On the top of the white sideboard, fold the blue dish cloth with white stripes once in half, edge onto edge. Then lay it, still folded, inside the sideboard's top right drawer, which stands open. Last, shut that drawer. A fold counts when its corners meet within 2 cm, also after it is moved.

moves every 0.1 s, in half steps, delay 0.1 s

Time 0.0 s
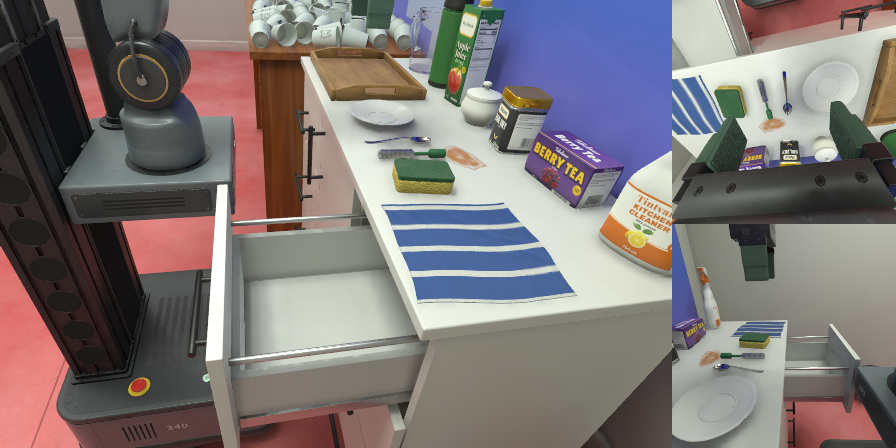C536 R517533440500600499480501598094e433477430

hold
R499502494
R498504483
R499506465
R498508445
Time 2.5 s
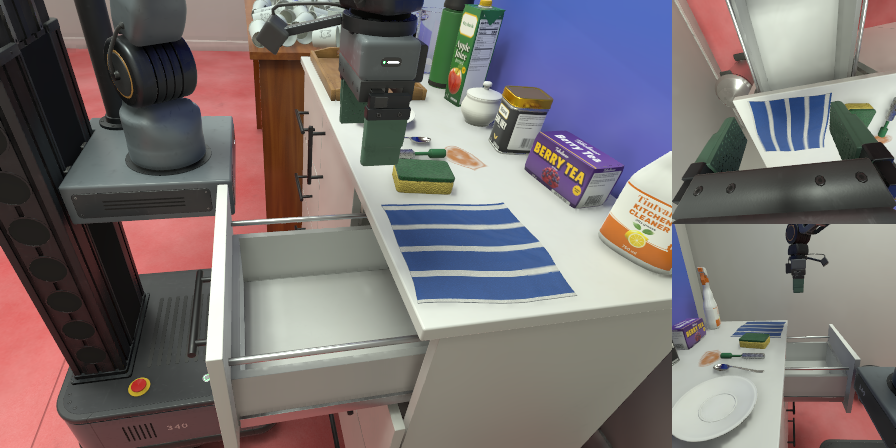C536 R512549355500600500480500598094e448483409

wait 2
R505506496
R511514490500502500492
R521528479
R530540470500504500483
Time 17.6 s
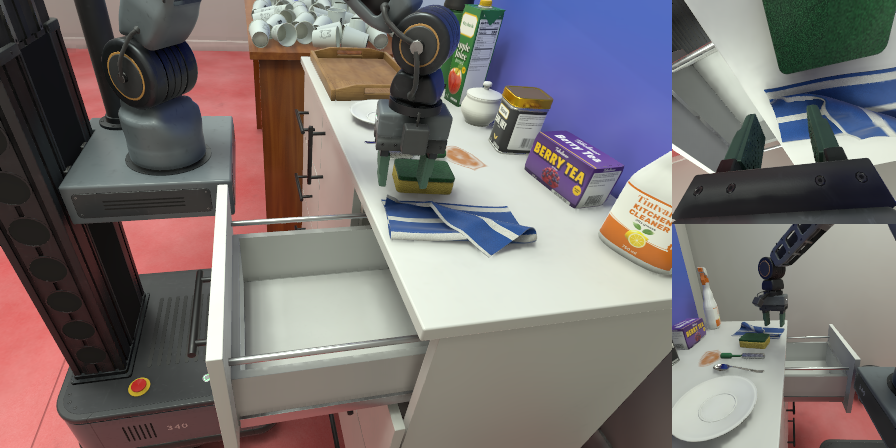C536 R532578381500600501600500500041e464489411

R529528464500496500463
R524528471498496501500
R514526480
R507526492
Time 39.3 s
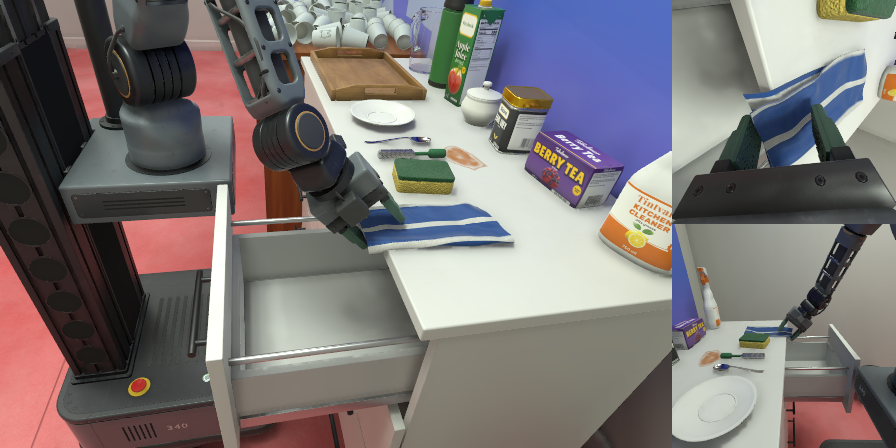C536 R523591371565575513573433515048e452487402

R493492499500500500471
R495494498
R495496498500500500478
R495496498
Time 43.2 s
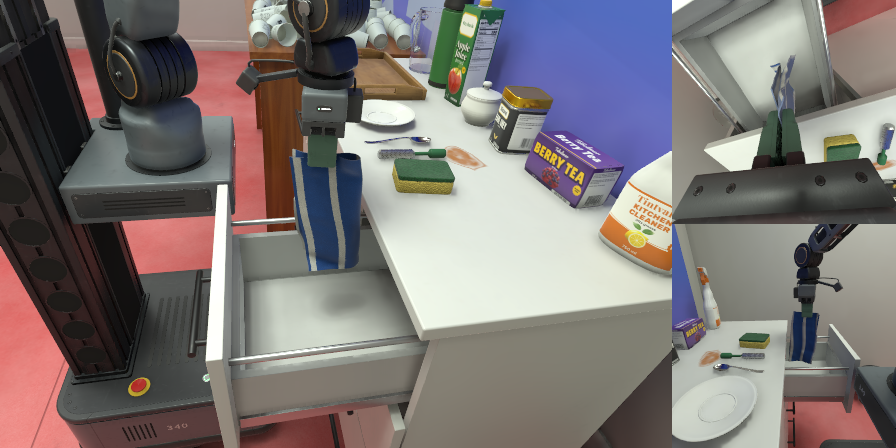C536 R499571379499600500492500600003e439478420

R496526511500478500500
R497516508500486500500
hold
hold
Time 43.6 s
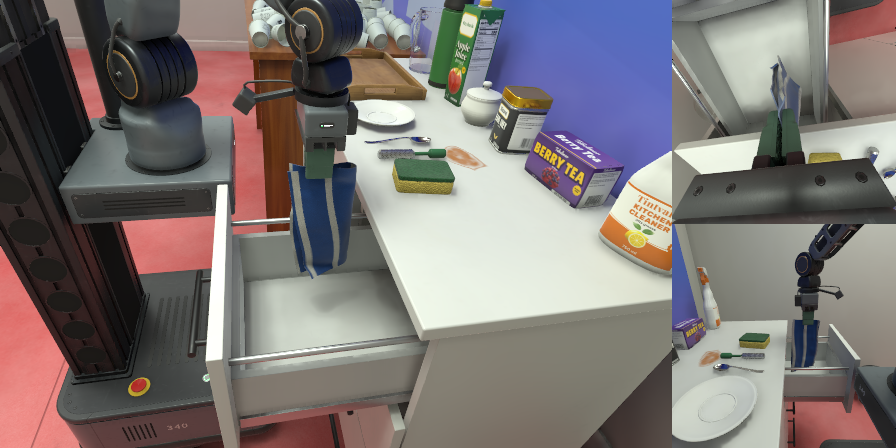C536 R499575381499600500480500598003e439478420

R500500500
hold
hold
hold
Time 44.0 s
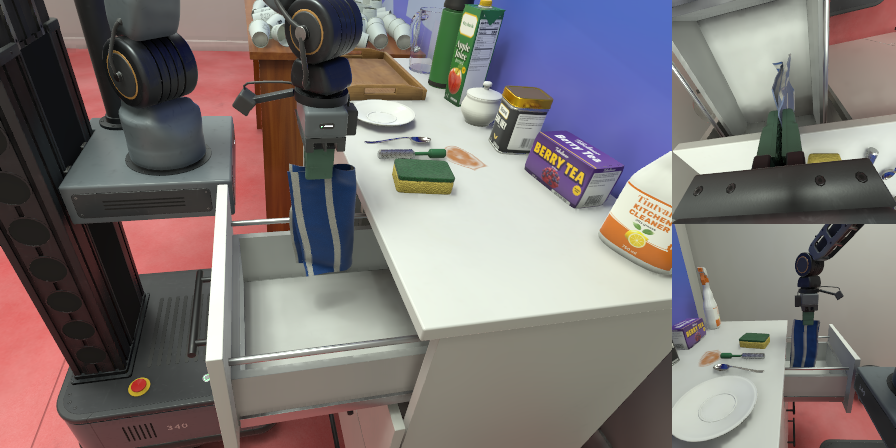C536 R499575381499600500480500598003e439478420

hold
hold
hold
hold
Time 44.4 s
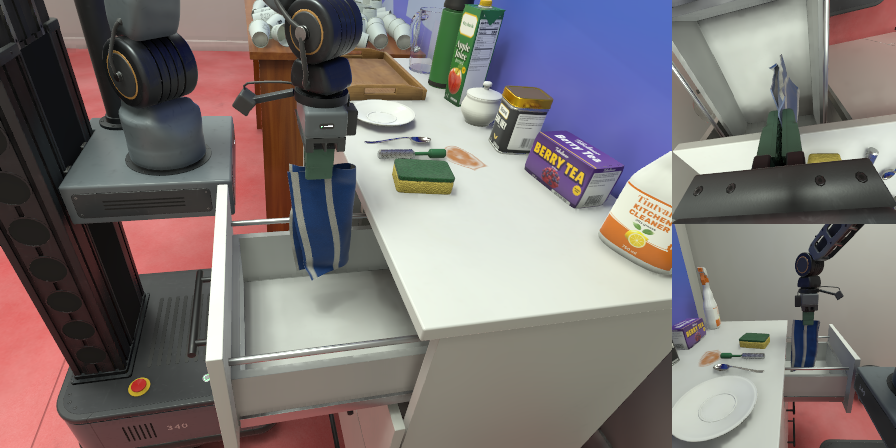C536 R499575381499600500480500598003e439478420

hold
hold
hold
hold
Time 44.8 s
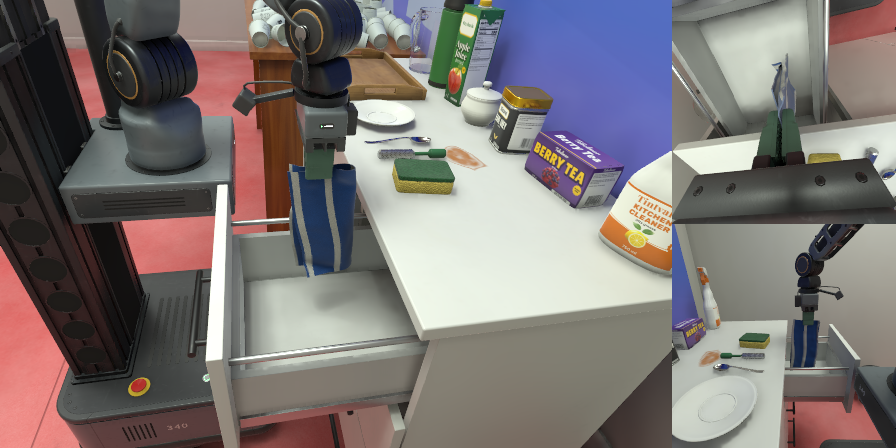C536 R499575381499600500480500598003e439478420

hold
hold
R501500497500506500500
R504498494500512500500
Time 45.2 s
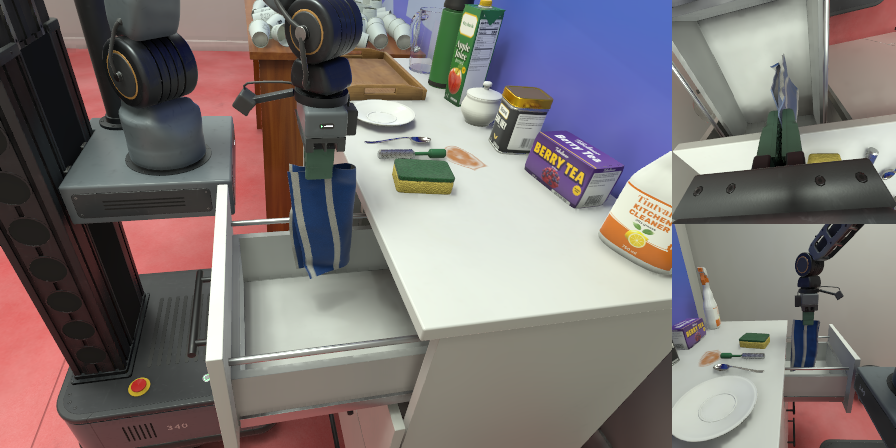C536 R499575380499600500482500598003e440479420

R506498490500522500500
R506496486500534500500
R507494483500544500500
R508494480500548500500
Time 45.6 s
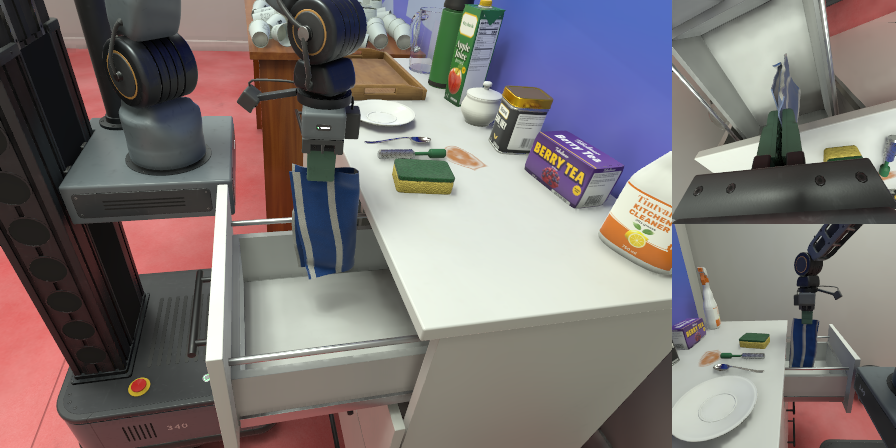C536 R500575378499600500505500600003e441479418

R510494480500550500500
R509494478500552500500
R510492480499552498500
R510492480499552498500
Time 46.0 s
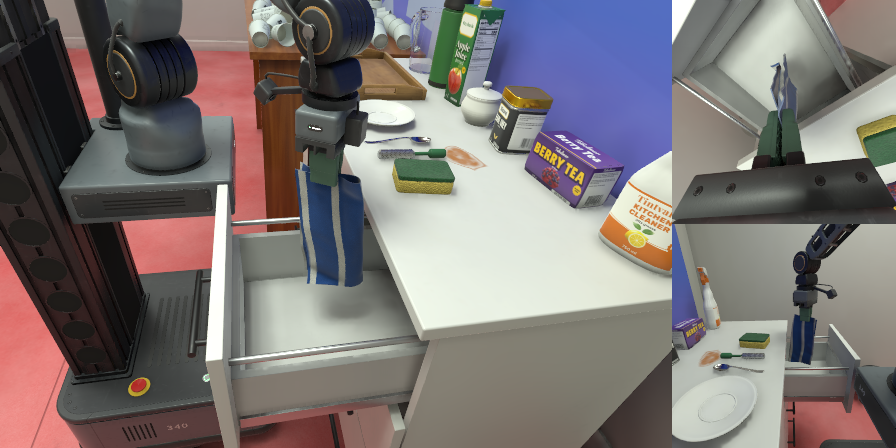C536 R502573373500600500541500591003e443480416

R512494479500552500500
R512494479500552500500
R515496481500552500500
R521496483502552499500
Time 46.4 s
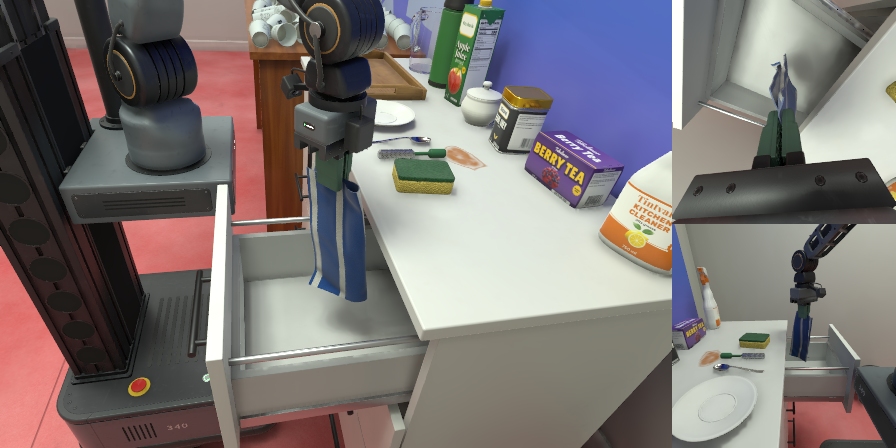C536 R505572369500600500572500569003e445481414

R529498486502552499500
R534500488500552500500
R542502491500548500500
R548504494500544500500
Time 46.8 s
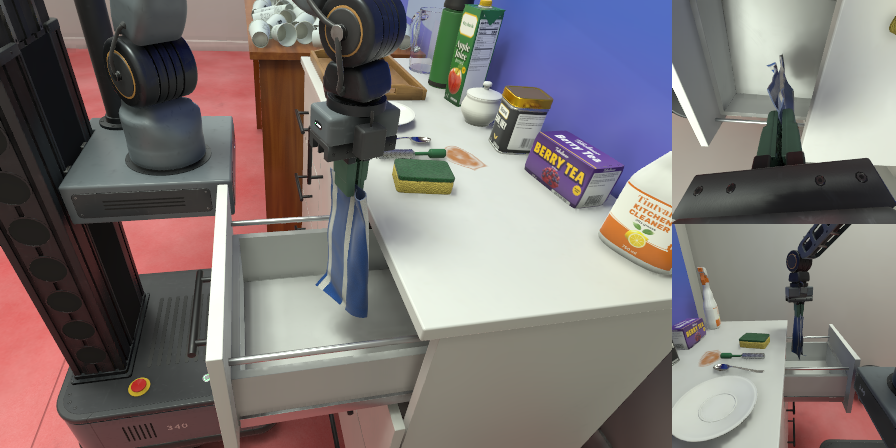C536 R512572366500600500592500538003e450483411

R558508501500534500500
R568510507500524500500
R579514511
R586516516499504498500
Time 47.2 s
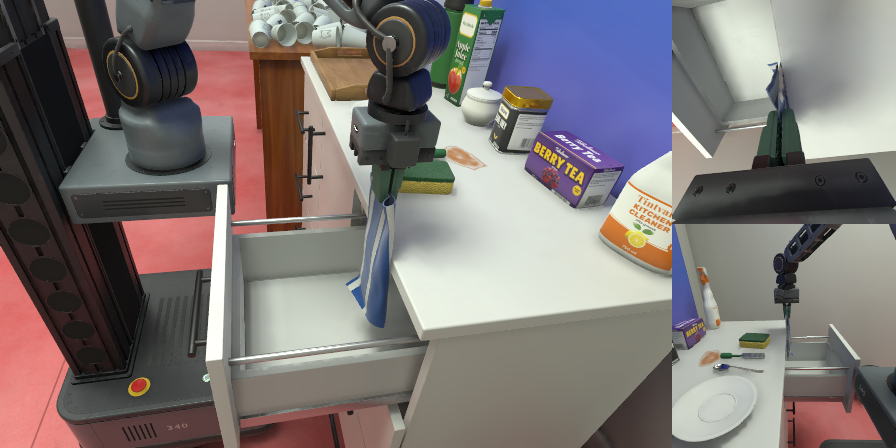C536 R526574367499600500598501520003e460488408

R587516520
R585516519
R582518518
R579520517
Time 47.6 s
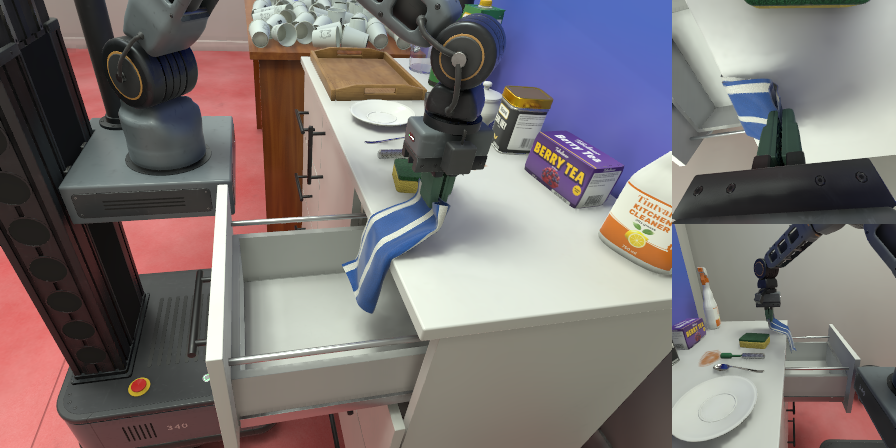C536 R544578370500600500598500520003e473497406

R578522518
R572522516
R567520514
R556518510
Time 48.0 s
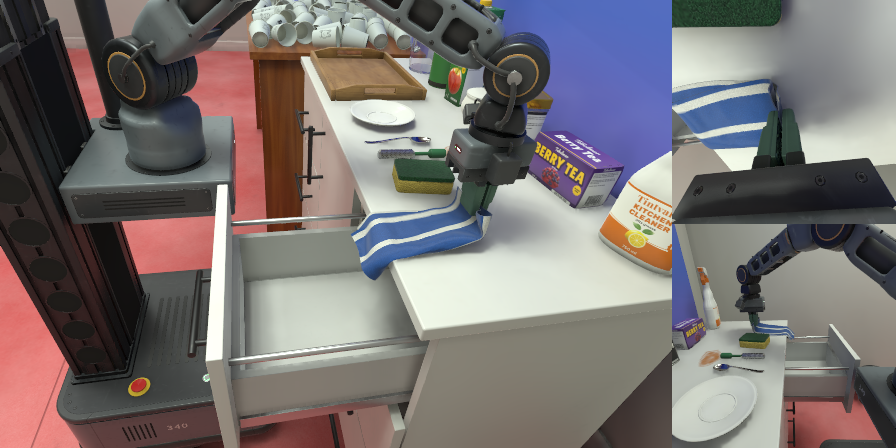C536 R559583374500600500598500520003e484509405

R545516509
R532512507
R520508504
R511506504
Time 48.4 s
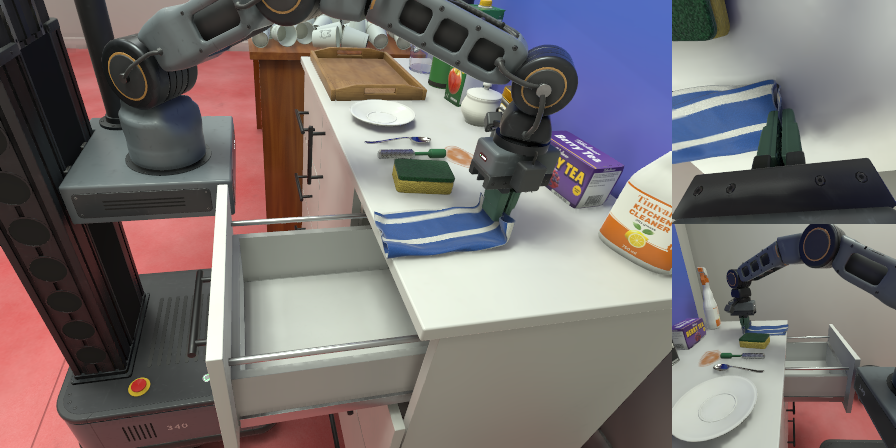C536 R567585375500600500598500520003e489517405

R505502502
hold
hold
hold
R500500500501500502510
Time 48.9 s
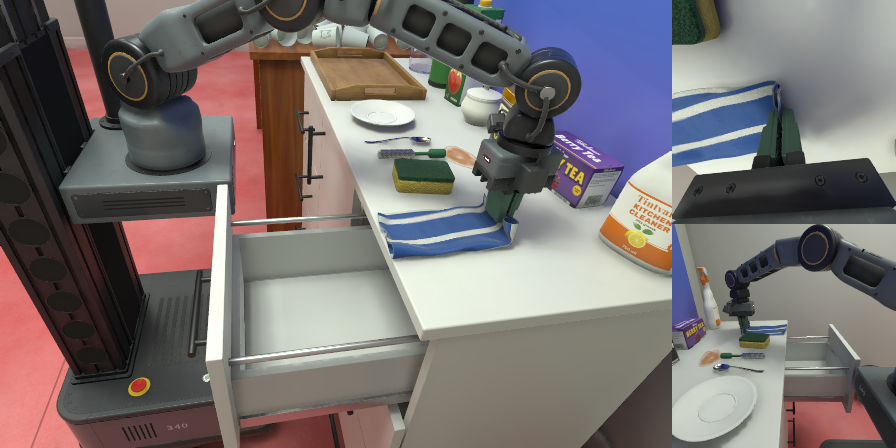C536 R567586375500600500598500520003e489518405

R500500500501500502505
R502500499500500500514
R502498499
R503494501500500500522
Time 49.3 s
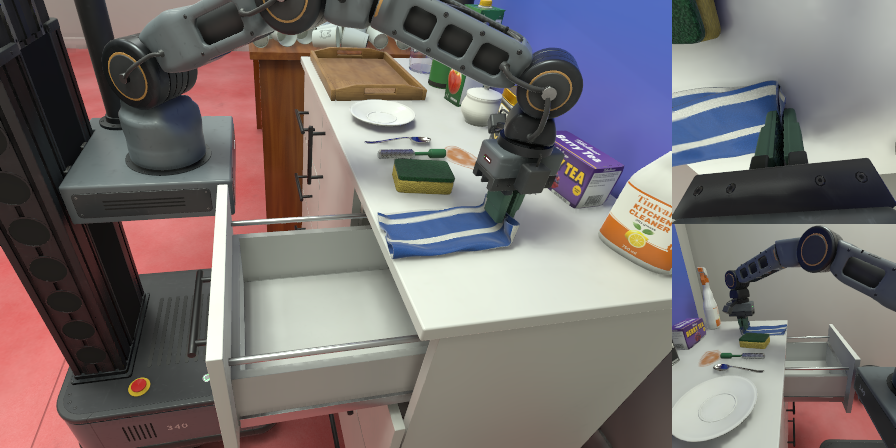C536 R568586375500600500598500520014e490518405

R503490501
R501480502500500500509
R498468501
R487458500500500500495
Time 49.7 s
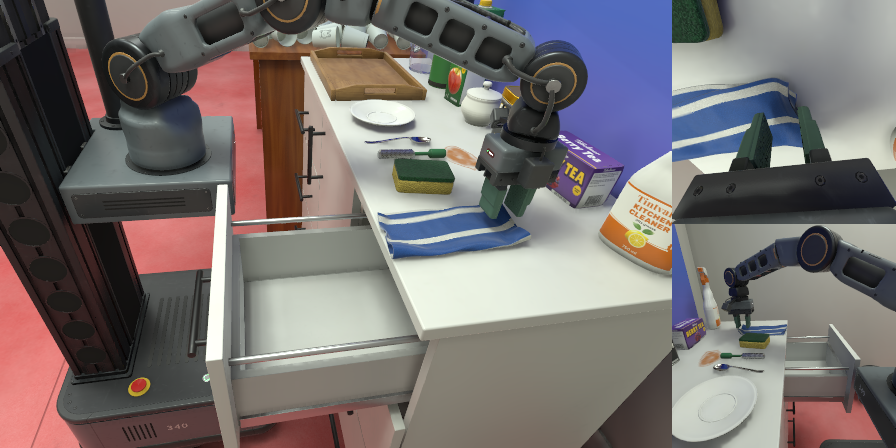C536 R568582375500600500598500520032e489518405

R466458499
R442466499500500500486
R422478500
R409490500500502500482
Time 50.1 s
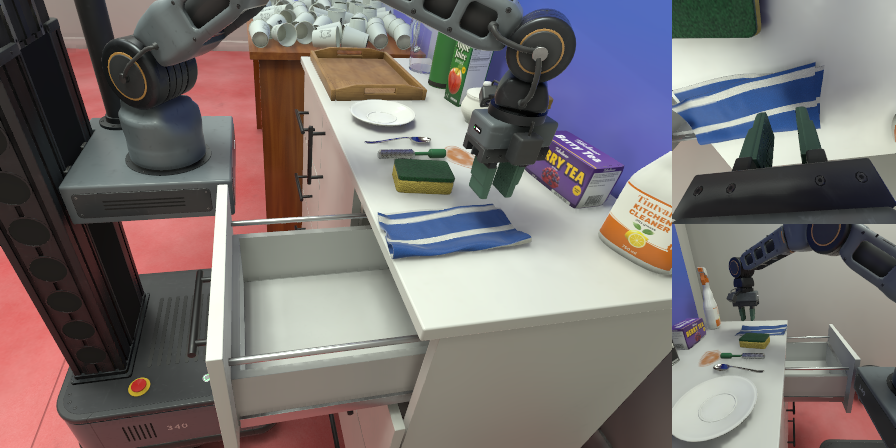C536 R557575376500600500598500520019e480504407

R402500501
R401506502500500500497
R405510502
R419508502501500502495
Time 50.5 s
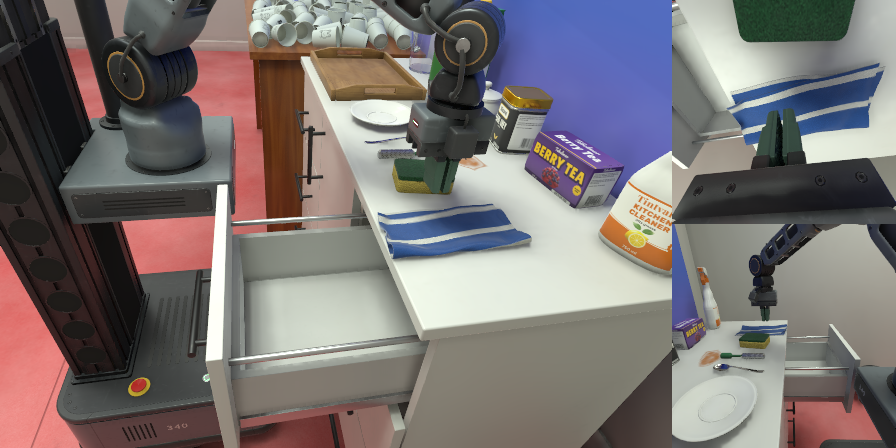C536 R537575376501600500598499520004e466491410

R444506503
R470504502
R488502499
hold
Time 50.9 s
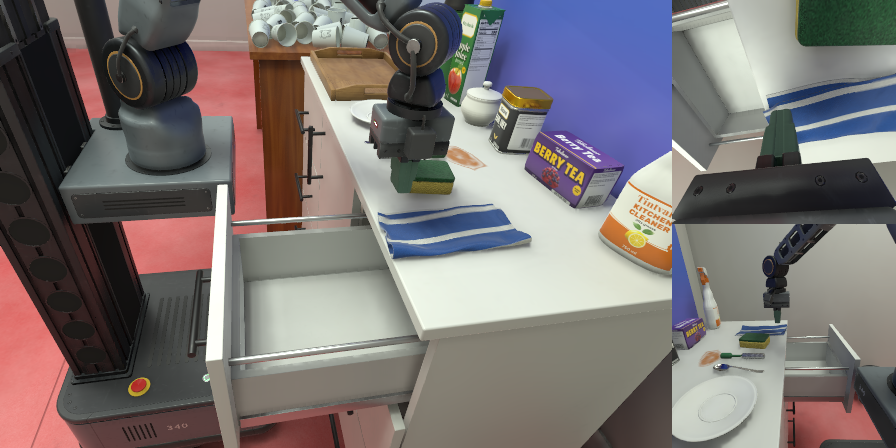C536 R528576376500600500598500520000e460488411

R500500500
hold
R500500500500496500510
R501500497500488500507
R502500495500476500516
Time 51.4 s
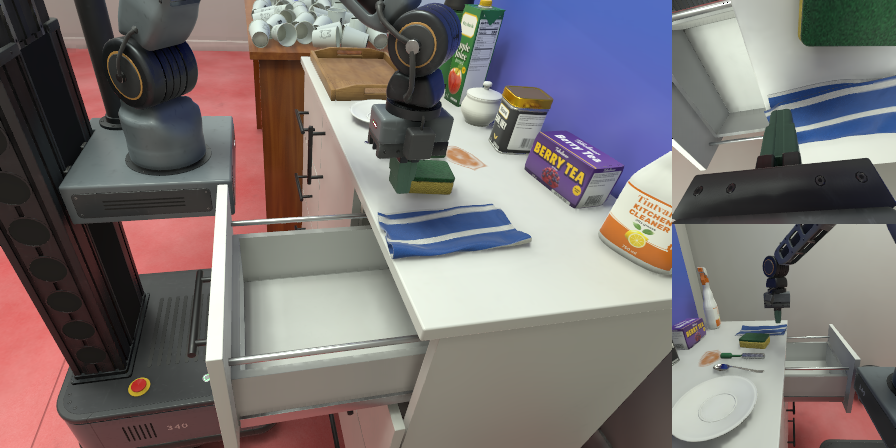C536 R528576376500600500597500523000e461488411

R503502492500462500500
R501502488500452500530
R501502488500446500500
R501502488500442500535
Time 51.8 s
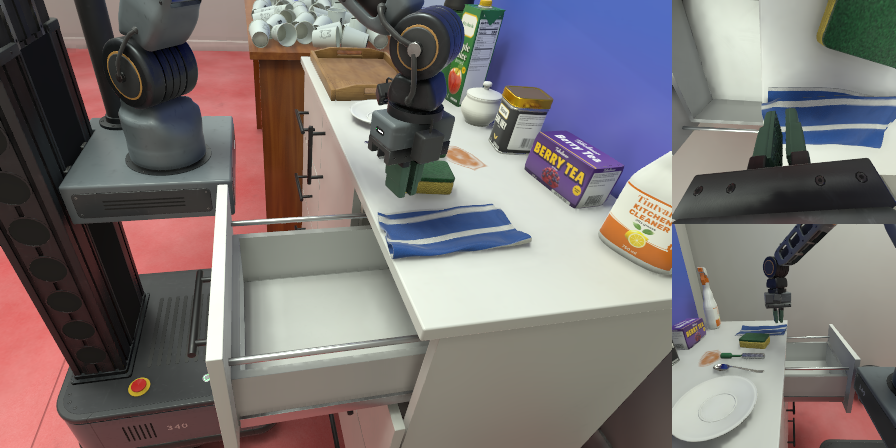C536 R529576374500600500585500553017e461488410

R503502488500442500500
R503502488499442498528
R503506488499442498500
R501510488498442501519
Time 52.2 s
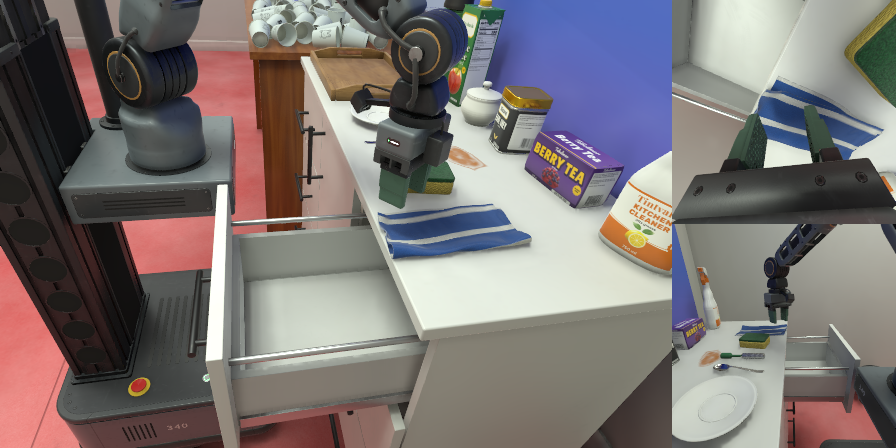C536 R529577371500600500555499584053e462489409

R501512488498442501500
R502512490500442500509
R502512490500444500500
R504514489500444500508
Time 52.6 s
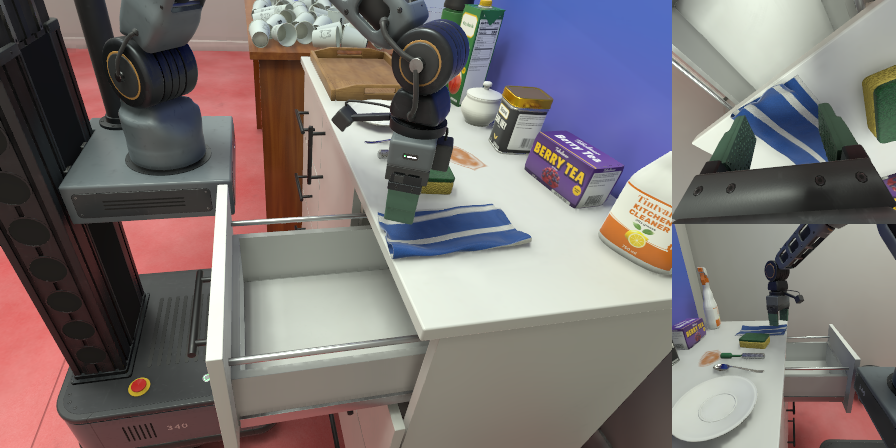C536 R530580369500600500516500599071e464491407

R503512492500446500500
R501510493500456500503
R502508495499470498500
R501504497499482498500
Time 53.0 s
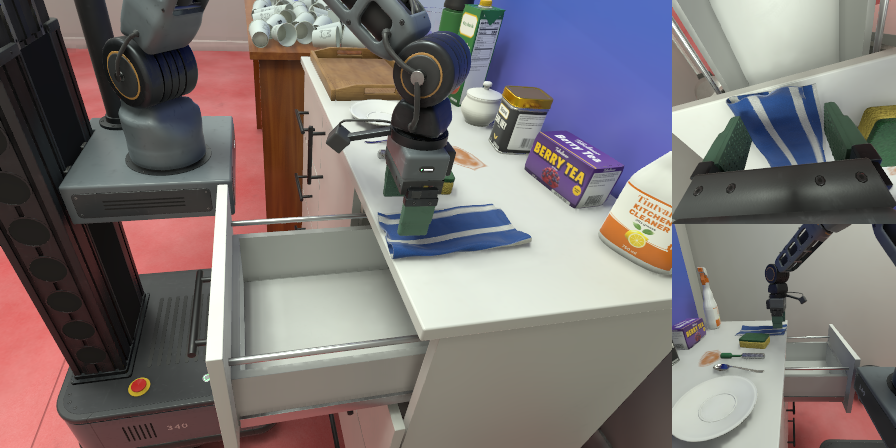C536 R530582367500600500483500599082e465492406

hold
R500500500
hold
hold
R499506498498500501500
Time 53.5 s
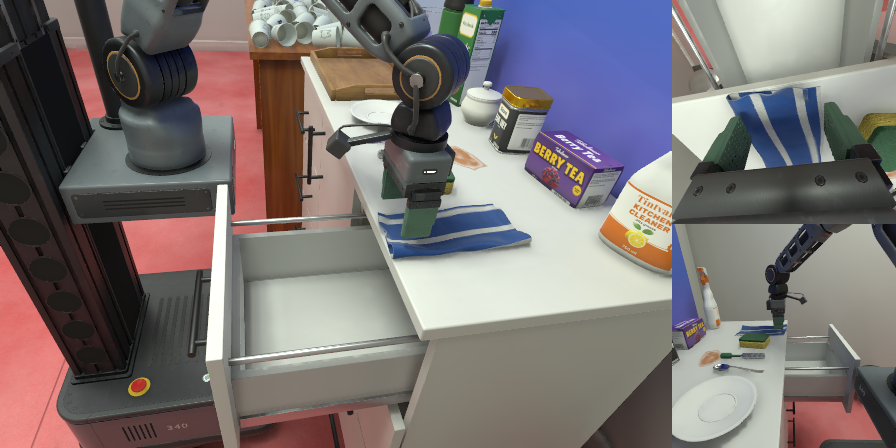C536 R530582367500600500480500598082e465492406

R498512496494500501503
R498518496493500499500
R498520496492500497500
R498522496
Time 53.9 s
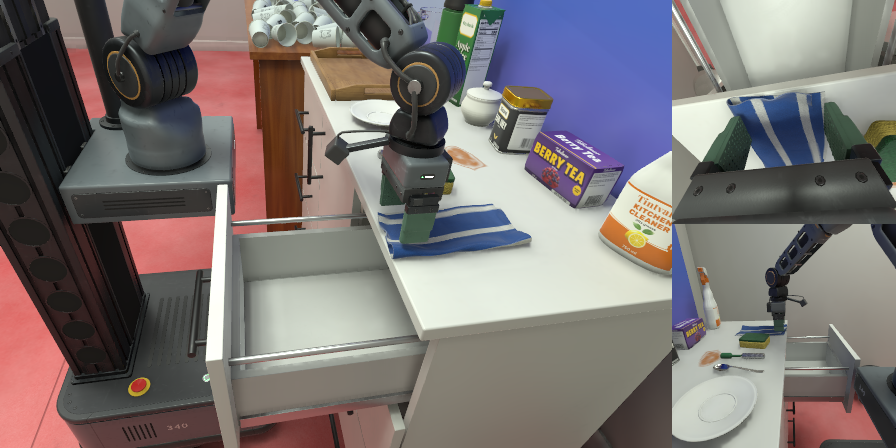C536 R530586367501600495480505598082e466492406

R499522498497500499500
R499516498
R500510500
R500506500500500500497
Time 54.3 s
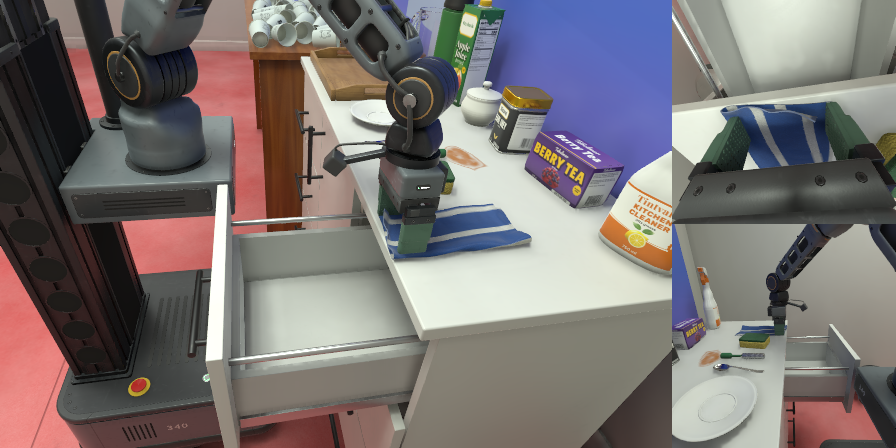C536 R530589366501600494480506598085e466493405

hold
hold
R500504500498500501496
hold
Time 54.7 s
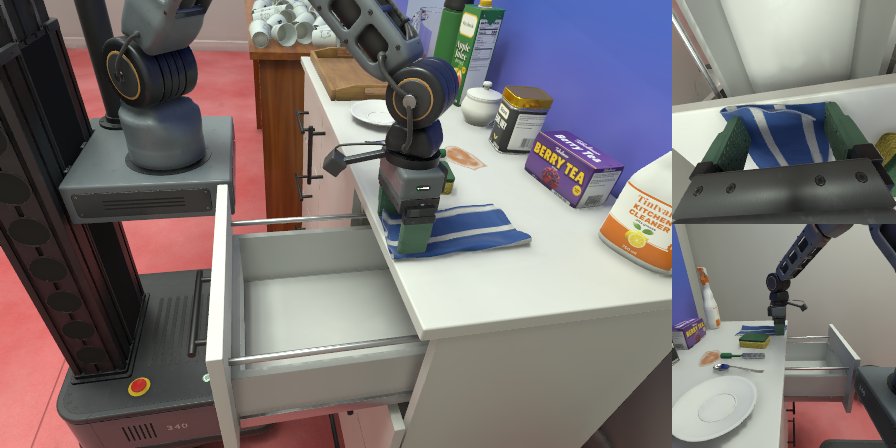C536 R529589366501600495480505598081e467493405

R500504500498500501503
hold
hold
hold
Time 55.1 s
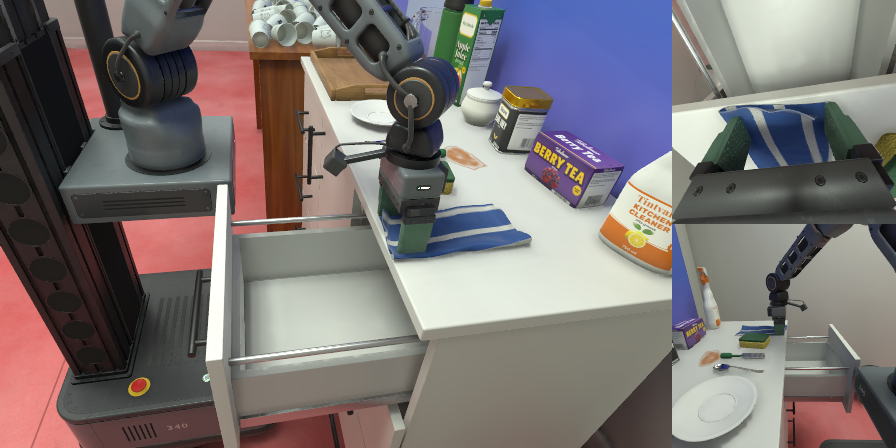C536 R530589366501600495480505598084e467493405

R498504501497500499494
R499504503
R498506505498500501490
R498506505498500501490
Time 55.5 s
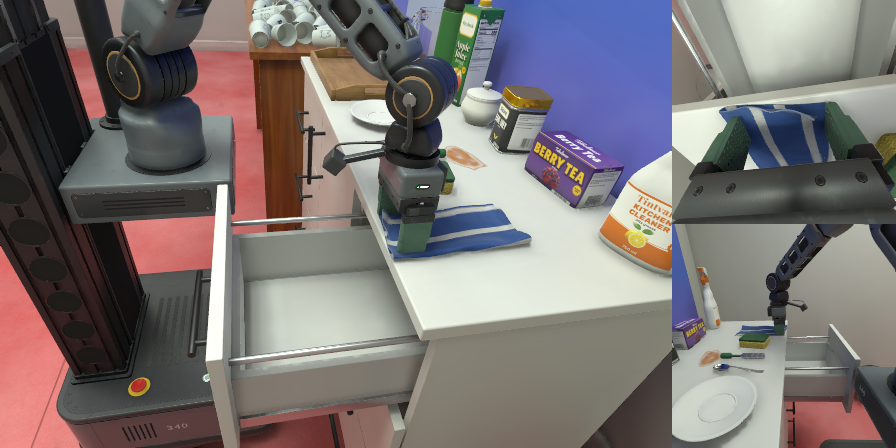C536 R529589367501600494480506598076e466493406

R499504503497500499495
R499504503
R499506503497500499497
R500506504498500501490
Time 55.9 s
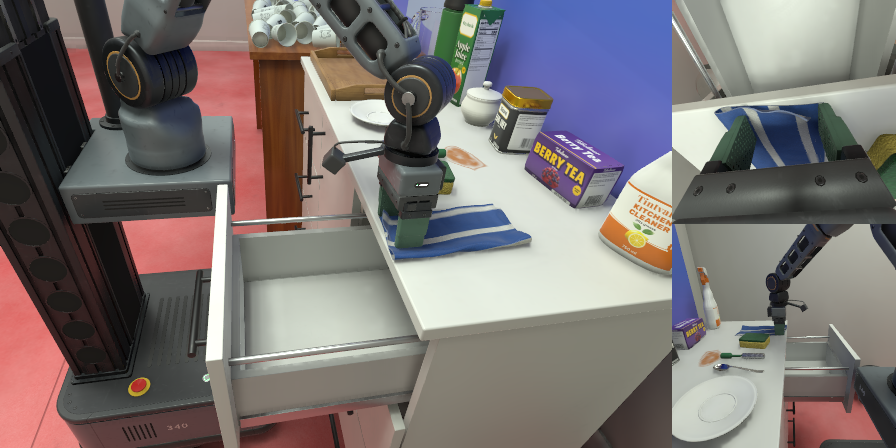C536 R529589368502600493480507598068e466492406

R499506503
R500504500500502500509
hold
hold
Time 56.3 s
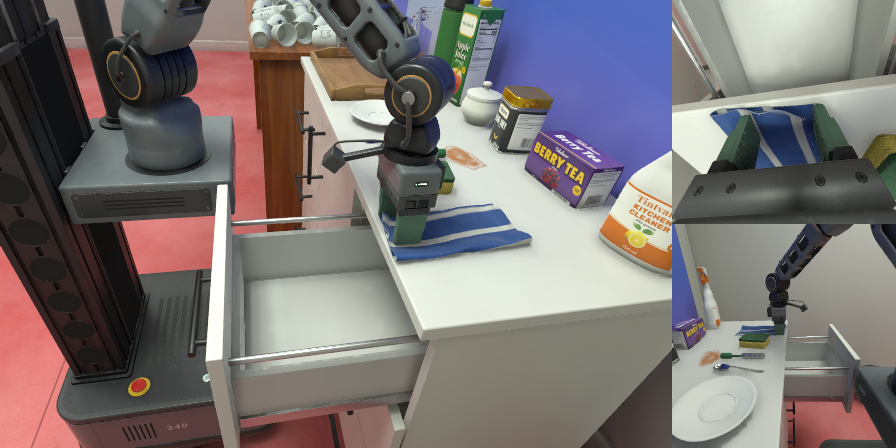C536 R529589368501600494480506598065e466492406

hold
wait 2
R498506501500500500500
R500506500503500501500
R500506500505500502500
